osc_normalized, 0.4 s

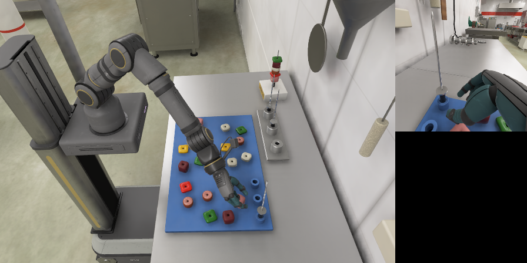R 544 -349 83, 67 -8 -74, -13 -99 0, 17, tips 13 18 104, 13 60 105, 5 36 62. Base. Camera 463 -767 794, -6 70 -71, 100 1 -7

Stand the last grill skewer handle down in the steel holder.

[-0.024, -0.078, 0.010, 0.000, 0.000, 0.000, 0.59, 0.000, 0.000, 0.000, 0.000, 0.000, 0.000, 0.000, 0.000, 0.000, 0.000, 0.000, 0.000]
